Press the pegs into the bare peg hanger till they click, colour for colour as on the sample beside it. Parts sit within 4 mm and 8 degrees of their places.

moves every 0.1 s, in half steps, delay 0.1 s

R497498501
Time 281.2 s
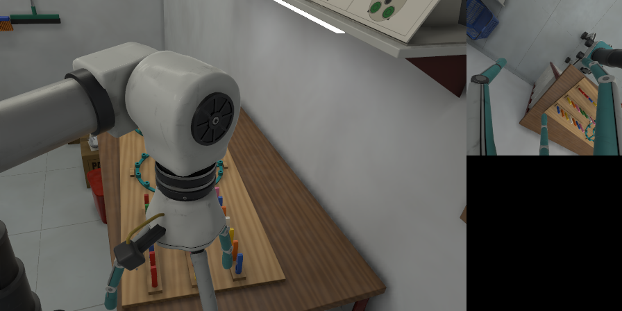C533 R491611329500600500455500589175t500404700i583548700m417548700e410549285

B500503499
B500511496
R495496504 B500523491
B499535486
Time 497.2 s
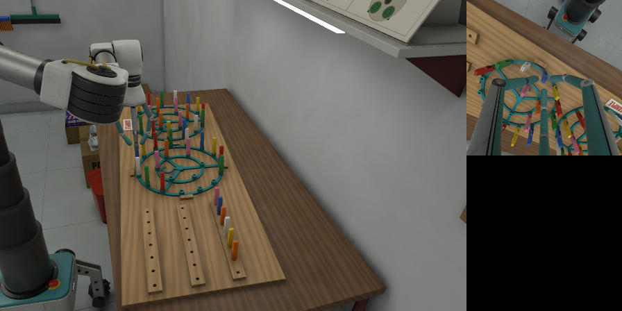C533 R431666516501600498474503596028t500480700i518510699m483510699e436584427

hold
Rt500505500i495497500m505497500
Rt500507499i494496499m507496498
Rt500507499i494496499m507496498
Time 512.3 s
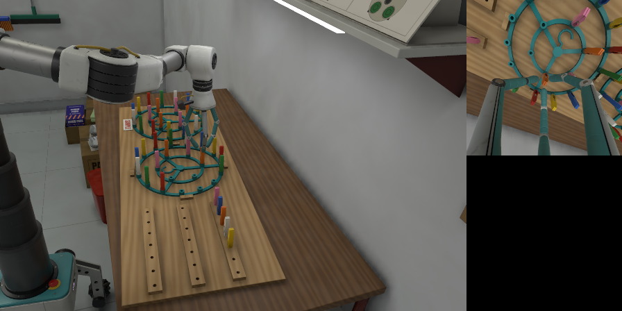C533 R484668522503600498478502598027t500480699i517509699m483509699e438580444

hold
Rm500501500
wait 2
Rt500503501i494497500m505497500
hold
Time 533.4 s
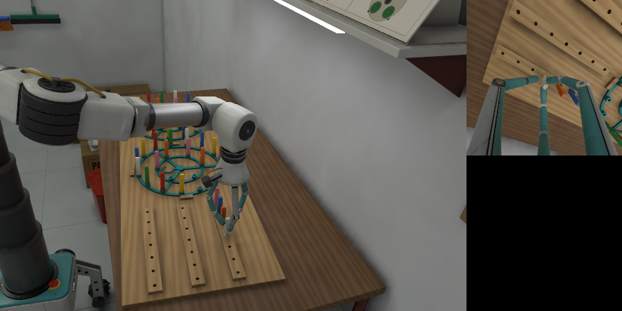C533 R507675440500600500475500597016t500479700i510504699m489504699e426579400

hold
hold
R496478502
R496456502e502480497
R498424503e501466491
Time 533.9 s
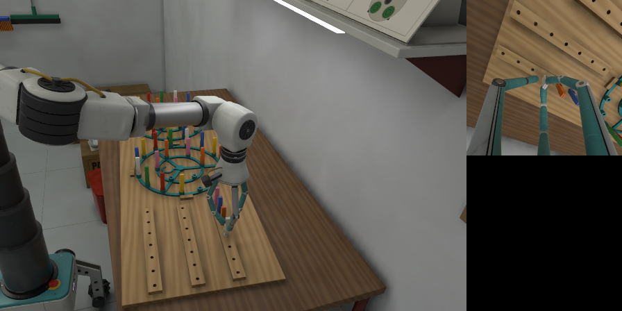C533 R507674440500600500475500597016t500479700i510504699m489504699e426579400

R495402509e502458492
R492392530
R487396555
R481422584
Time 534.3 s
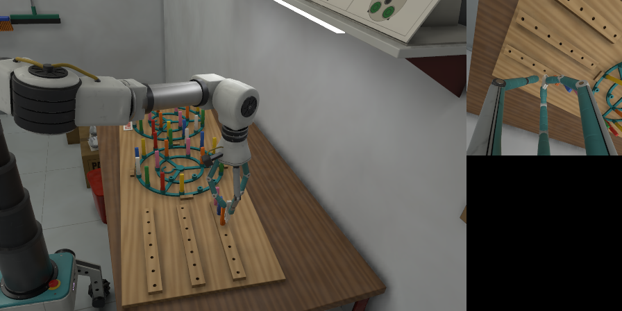C533 R506659442500600500475500597016t500479700i510504699m489504699e426572398

R477450607
R472474623e526492550
R471486629
R470494631
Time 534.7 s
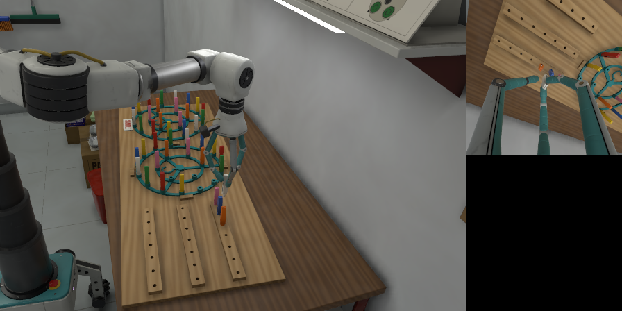C533 R503651458500600500475500597016t500479700i510504699m489504699e429569402

R470496631
R472498632
R471498629e528504579
R474498615e524502574
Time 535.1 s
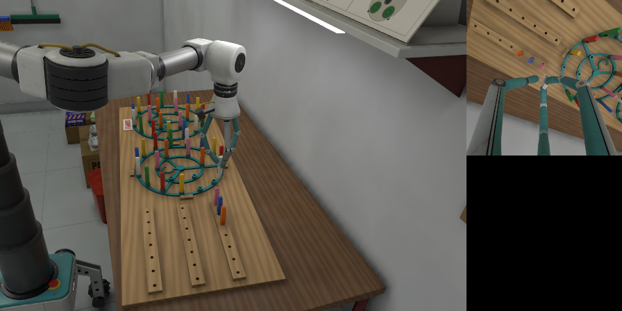C533 R499651479500600500475500597016t500479700i510504699m489504699e433569413

R477498595e517502561
R483498573e513504549
R486500552e509504536
R491502534
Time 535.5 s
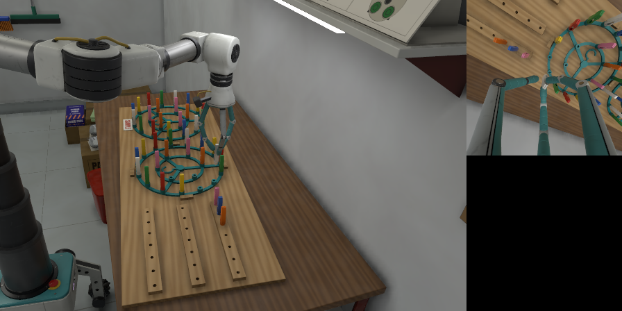C533 R496651494500600500475500597016t500479700i510504699m489504699e437569424

R493502524
hold
hold
hold
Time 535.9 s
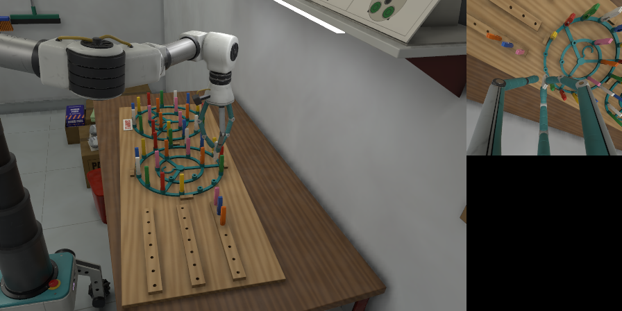C533 R496652498500600500475500597016t500479700i510504699m489504699e437570427

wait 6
R494528503498498496500
R491556507495498493500
R491582507
R495584504499500495500
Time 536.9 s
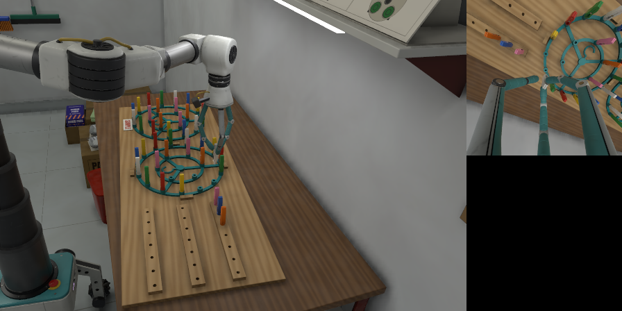C533 R496655498501600499475501597016t500479700i510504699m489504699e437572427

R496572502
R497554501
R496538500
R496528502e500508507
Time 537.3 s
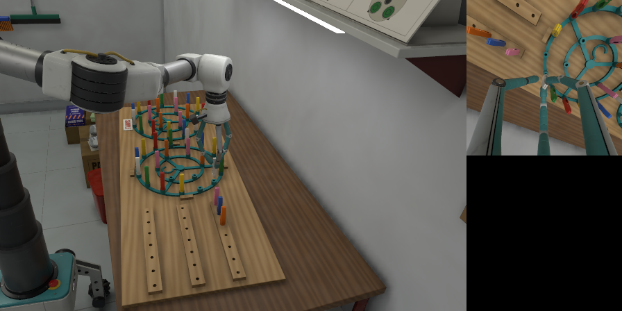C533 R496668498503600498475502597016t500479700i510504699m489504699e437578428

R496522502e500506507
R497514501
R497508501
hold
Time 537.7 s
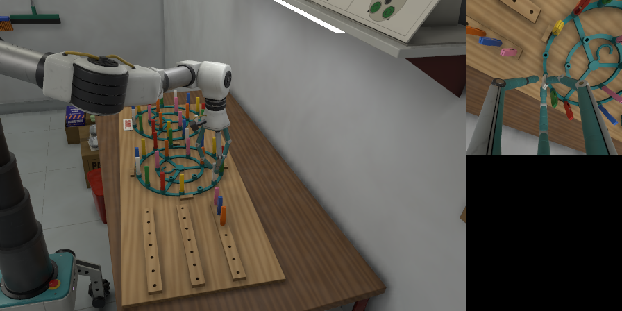C533 R495672498503600498475502597016t500479700i510504699m489504699e437579429

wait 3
Ri497500499m503500499
Ri500500501m500500501
Rt500499500i501500500m499501500
Rt500498500i501501500m499501500
Rt500497500i502501499m498501499
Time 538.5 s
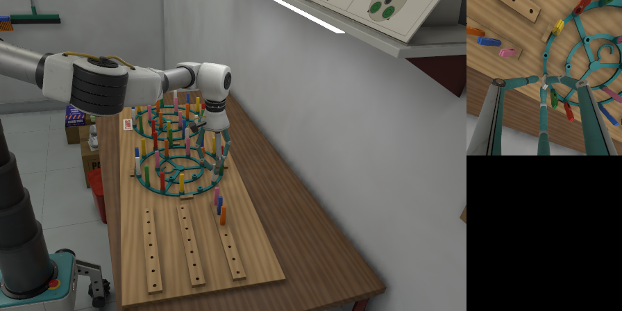C533 R495673498503600499475502597018t500479700i511504699m488505700e437580429

R497494501i502502500m498501500
R496484502t500499500i503502500m497502500
R496470502t500502500i504504501m496504501
R497462505t500503500
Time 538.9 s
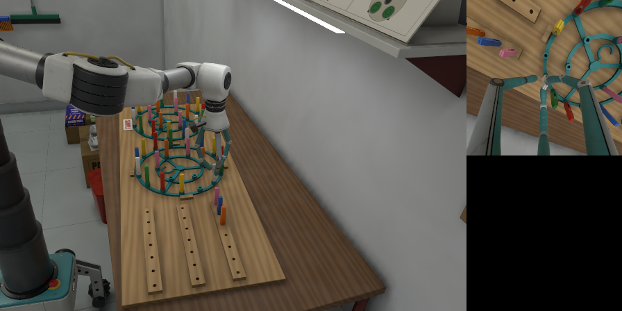C533 R495672498503600499475502597023t500476700i514506699m486506699e437579429

R496462507
R496472507i501501500m499501500
Ri501501500
hold
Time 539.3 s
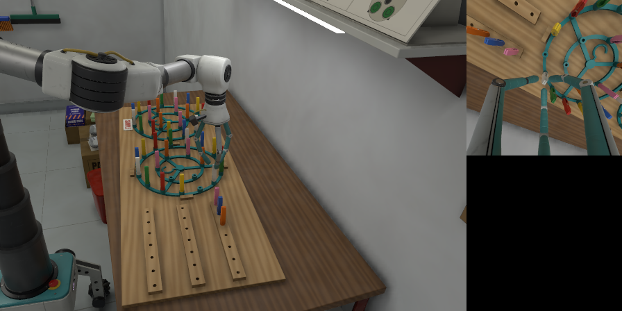C533 R495667499504600499475502597027t500479700i517509700m483509700e437577428

hold
hold
Rt500503501i496498501m505498501
Rt500505501i494497500m506497500
Rt500505500m506497499
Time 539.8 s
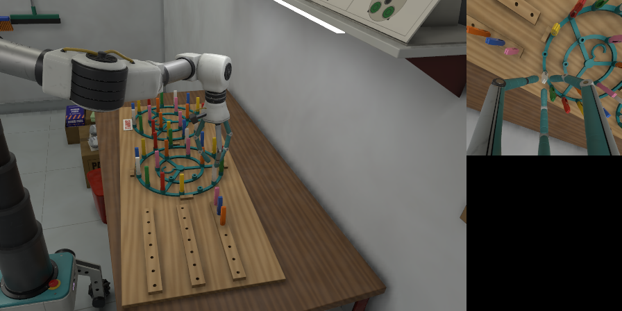C533 R495667499503600499475502597026t500480700i517510700m483509700e437577428

Rt500507499i493496498m507496498
Rt500507499i493496499m507496499
Rt500507499i494496499m506496499
Rt500507499i495497499m505497499
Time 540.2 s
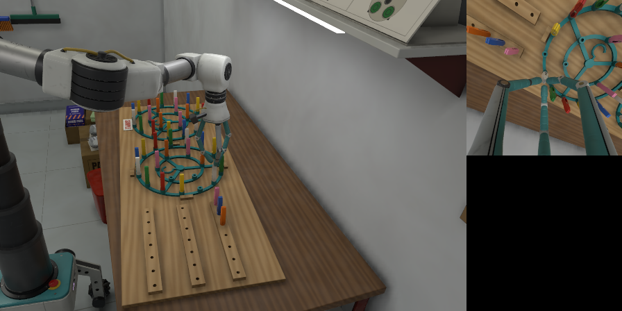C533 R495667499504600499475502597007t500489700i508505699m492504699e437577428

Rt500505499
hold
hold
R497502501
R499508502
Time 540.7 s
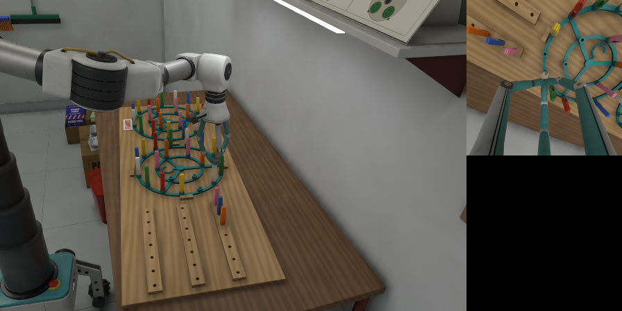C533 R495667499504600499475502597000t500494699i506503699m495503699e437577428

R499518502
R497526501
R496532500i497498499
R496538500i498499500m505499499
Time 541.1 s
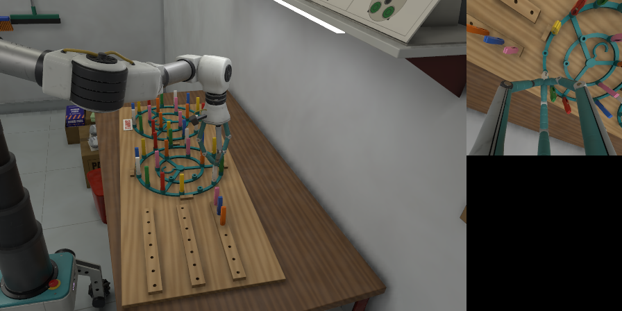C533 R496668499504600499475502597000t500493699i505502697m494502698e437578429

R496538500m502500500
R497536498
Rt500505499
Rt500508498
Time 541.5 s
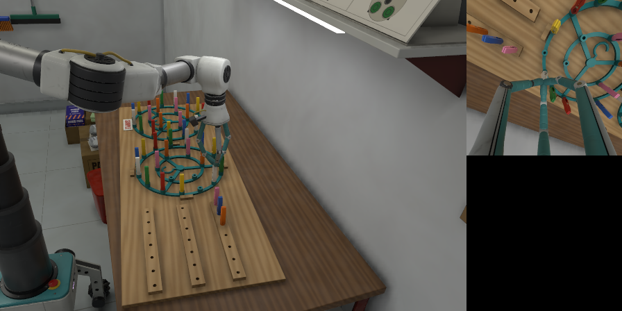C533 R496668500505600499475502597000t500492699i505501696m496501696e437579429

Ri499501501
hold
R495530497t500502499
R494506499t500501500i499500501m500500501
R494480494t500499500i500500501m499500500
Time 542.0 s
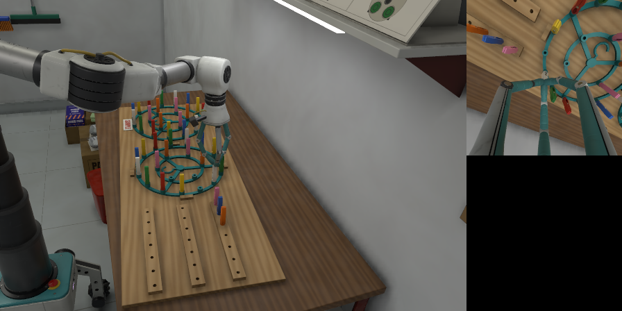C533 R496668499505600499475502597000t500493699i505502696m496502696e437579429

R500464472t500499500i501500500
R506456446t500497500i502501500m498501500e493470452
R510460411t500490500i509506501m492505501
R516476386t500488500i512508502m489507502
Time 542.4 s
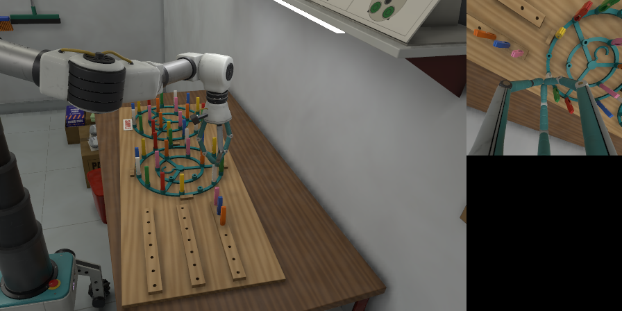C533 R497664494504600499475502597003t500491699i507503696m494503697e436577426

R521490369501500503500i509506502m491506502
R524496364
R524498361i501501501e473492427
R523500365501500503500m499501501
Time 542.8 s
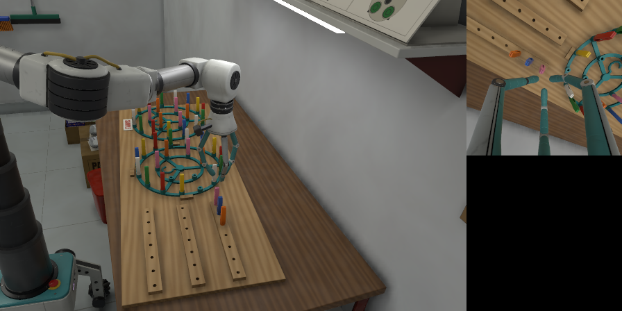C533 R500663474503600499475501597027t500480699i517510699m483509699e433574413

R521504380
R516510401501502503500
R511518430
R506522455499502502500
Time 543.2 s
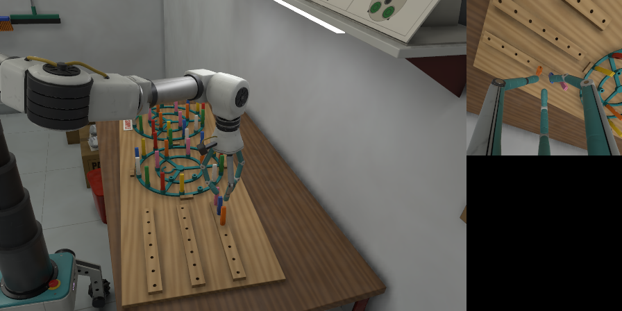C533 R503664455501600500475500597028t500480699i518510699m482510700e429573403

R502520476499500502500
R500516488
hold
hold
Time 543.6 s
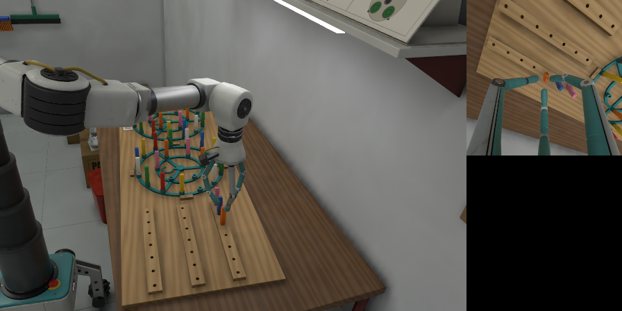C533 R504668450500600500475500597028t500480699i518510699m482510700e427575402

hold
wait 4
R496514502500502500500
R494530503
R494538503
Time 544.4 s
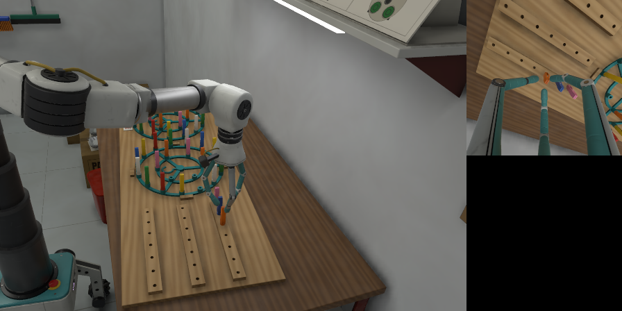C533 R504668450500600500475500597028t500480699i518510699m482510700e428576402

R496534502500502500500
R497520501
hold
hold
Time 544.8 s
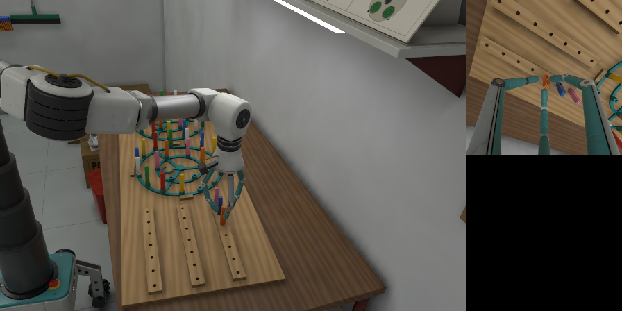C533 R504674450500600500476500597028t500480699i518510699m482510700e428578403

hold
hold
Ri493496499m508496498
hold
Ri493496499m507496498
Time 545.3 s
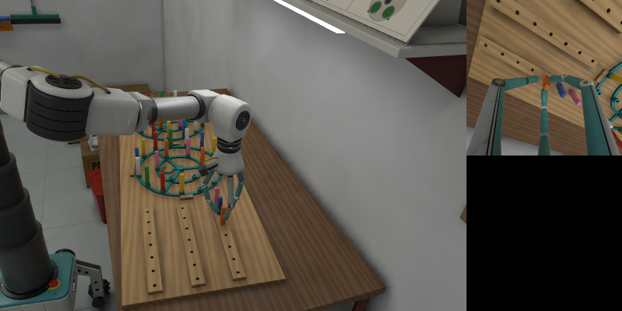C533 R504675450500600500477500597022t500480699i515508699m486508699e428579403

Ri493496499m506496499
Ri493497499m506496499
hold
Ri494500498m505499499
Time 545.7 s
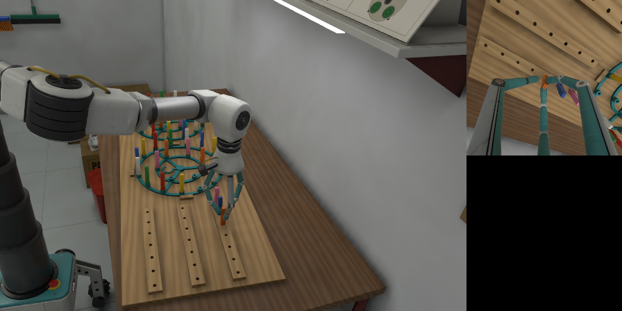C533 R504675450500600500477500597016t500480699i511504699m489504699e428579403

hold
Rm506500499
hold
hold
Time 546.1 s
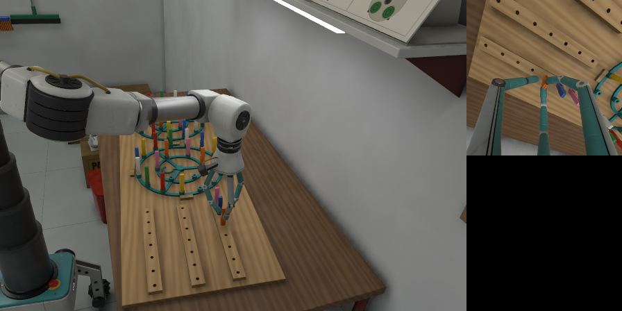C533 R504675450500600500477500597016t500480699i510505699m489505699e428579403

R496478502
R496454502
R495420504e498462487
R490398508
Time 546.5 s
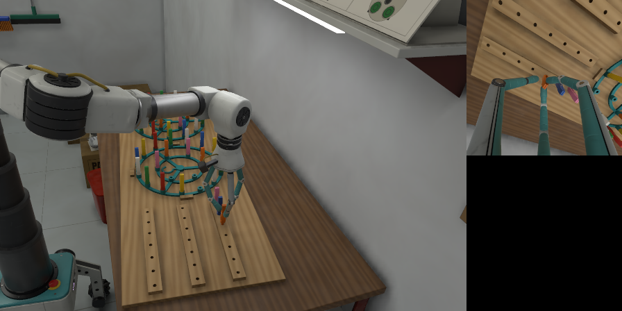C533 R504671450500600500477500597016t500480699i510505699m489505699e427578402

R475388527
R456396548
R433422572
R417452590500498500500
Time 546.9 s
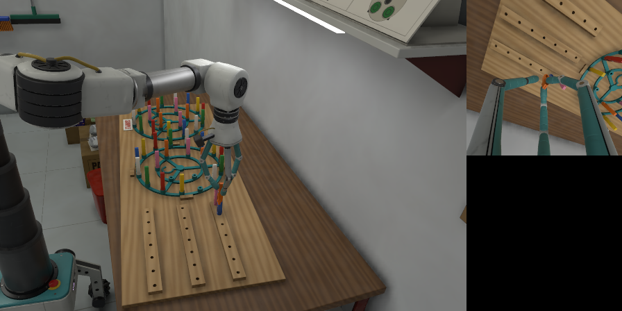C533 R500655455500600500477500597016t500480699i510505699m489505699e427570399

R407478603e505490507
R402490607
R401496609
R402496607
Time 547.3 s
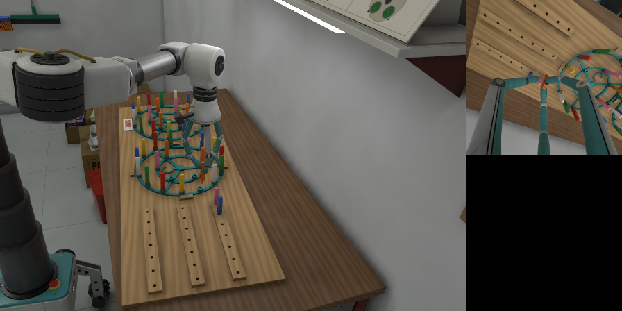C533 R486651471501600500476500597016t500480699i510505699m489505699e427568400

R402498607
R403498606
R415498594e518506541
R428498579501498503500e515500534
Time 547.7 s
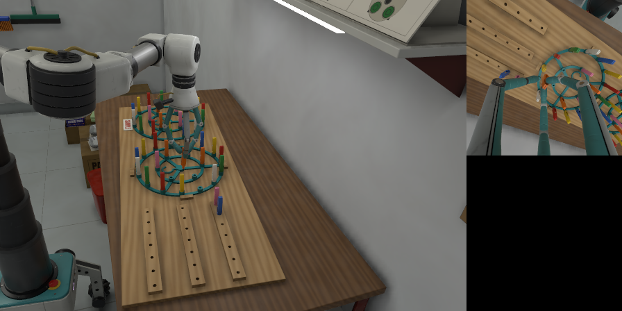C533 R471651488501600500476500597016t500480699i510505699m489505699e430569405

R445500558
R459502543
R471502529
R480502518
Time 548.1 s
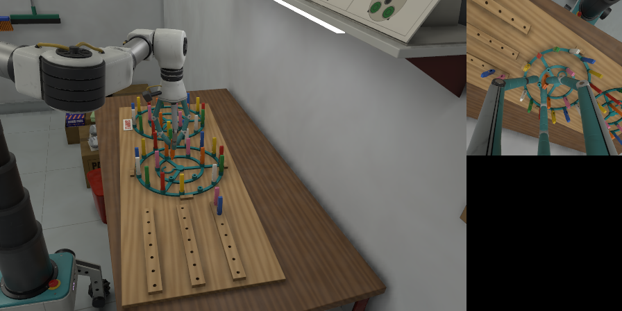C533 R463651497500600500475500597016t500480699i510505699m489505699e432569411

R488500512
hold
R495498504
hold
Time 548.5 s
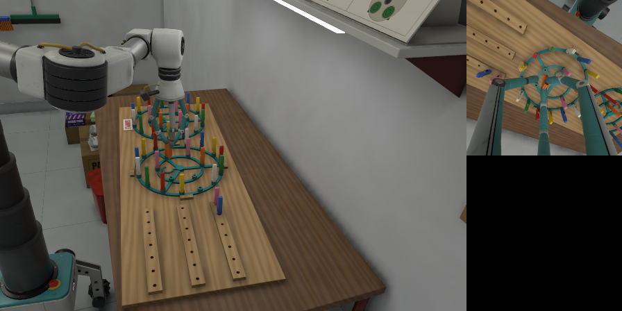C533 R461652499500600500475500597016t500480699i510505699m489505699e433570412

hold
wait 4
R495528504498498492500
R494558506495496485500
R493582505495496485500
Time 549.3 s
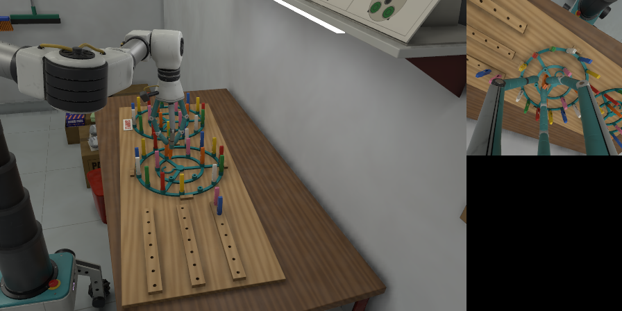C533 R461654499501600500475501597016t500480699i510505699m489505699e433570412

R495586504
R497572501
R497554501
R497536501
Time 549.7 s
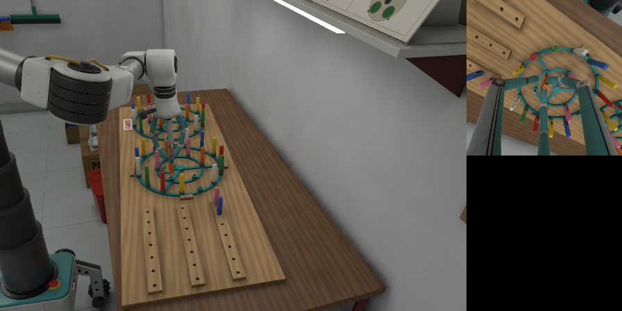C533 R461667499506600497473504596016t500480699i510505699m489505699e433577414

R496530502
R497522501
R497516501
hold
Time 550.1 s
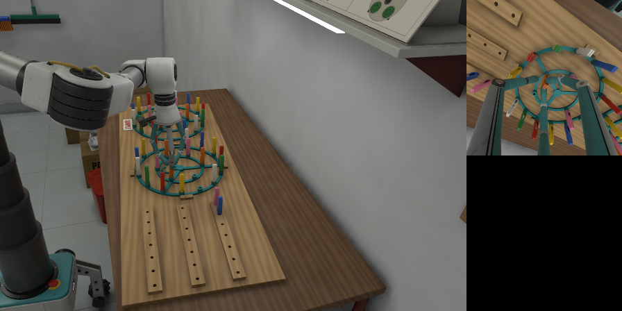C533 R461672499506600498473504596016t500480699i510505699m489505699e433580415

hold
R499500502
Re501492498
hold
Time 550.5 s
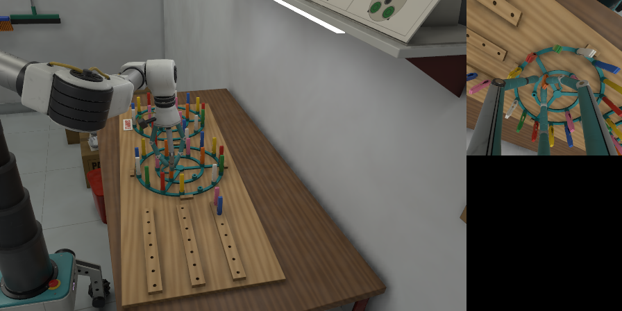C533 R461673499507600498473504596016t500480699i510505698m489505699e432581415

hold
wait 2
Ri497500499m503500499
Ri500500501m500500501
Rt500499500i501500500m499501500
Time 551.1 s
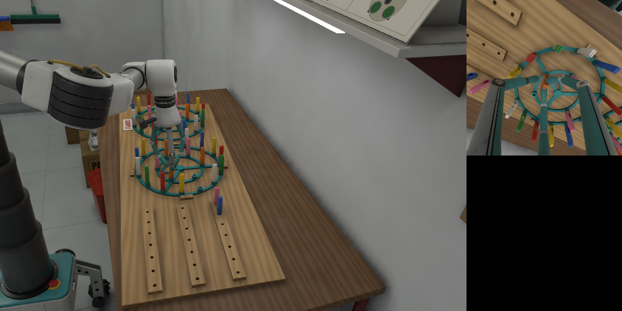C533 R461673499507600498473504596017t500480699i511505698m489505699e433580415

Rt500498500i501501500m499501500
Rt500497500i502501499m498501499
R496494502t500499500
R496484502t500501500i502502500m498502500
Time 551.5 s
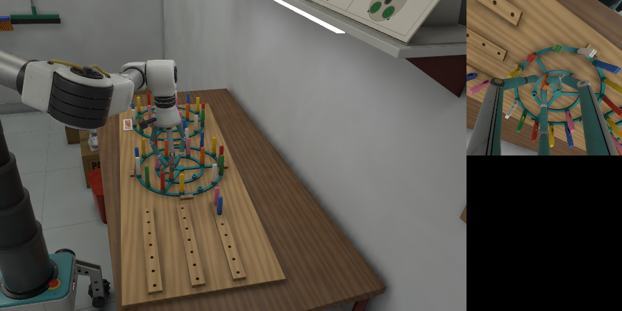C533 R461673499507600498473504596021t500477699i513506698m487506699e433580415

R496472502502500501500t500503500i504503501m496504500
R500464504503500506500t500502500i504503501
R501462505505500512500i503503501
R501470505503500511500
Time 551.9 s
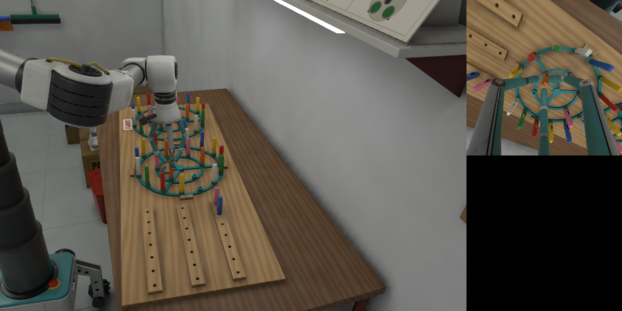C533 R461669499505600499473503596026t500480699i517509699m483510699e433578414

hold
hold
hold
hold
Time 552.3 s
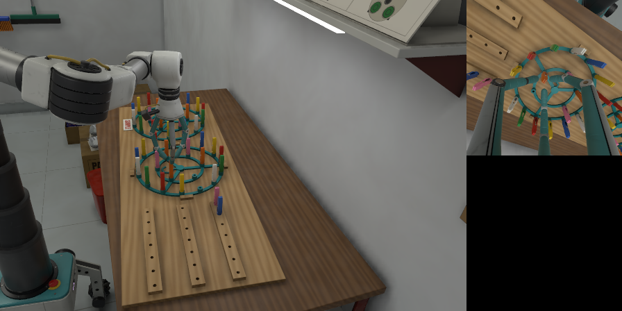C533 R461666500501600500473500596027t500480699i517510699m483510699e433577414

hold
Rt500504501i495497500m505497501
hold
Rt500505501i495497500m505497500
Rt500506500i494496500m507496499
Rt500507499i494496499m507496498
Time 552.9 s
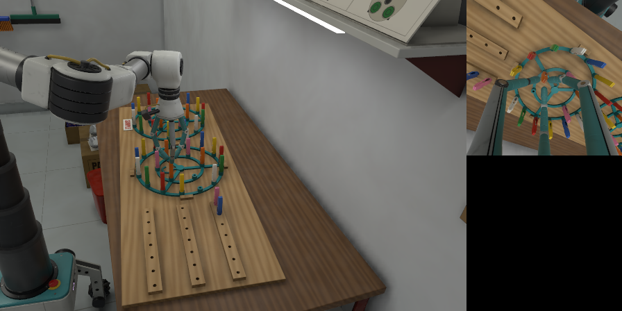C533 R461666500501600500473500596017t500484700i512507699m488507700e433577414

Rt500508499i493496499m507496499
Rt500508499i494497499m505497499
Rt500505499i496498499
hold
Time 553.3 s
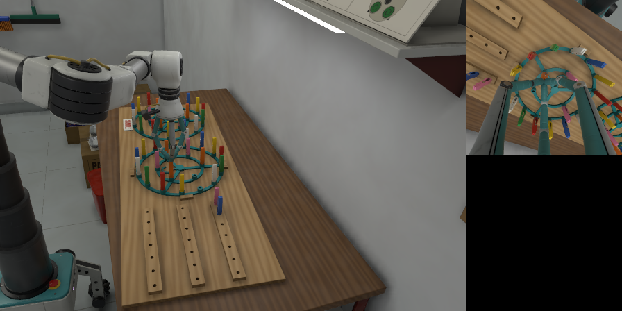C533 R461666500501600500473500596000t500493700i506503699m495503699e433577414

hold
R496504502
R496510502
R496520502
R496526502
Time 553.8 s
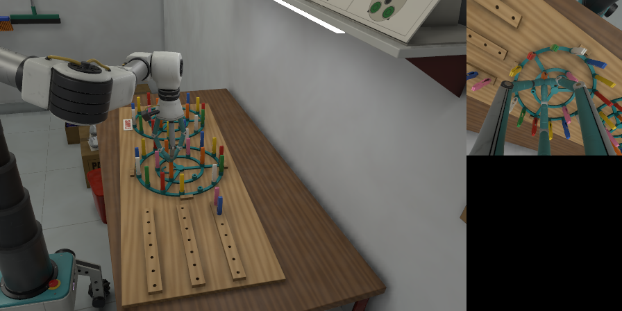C533 R461667500501600500473500596000t500494699i505503699m495503699e433577415

R496532500m504498499
R496540500i499500500
R497538498t500503499m503499500
Rt500506498
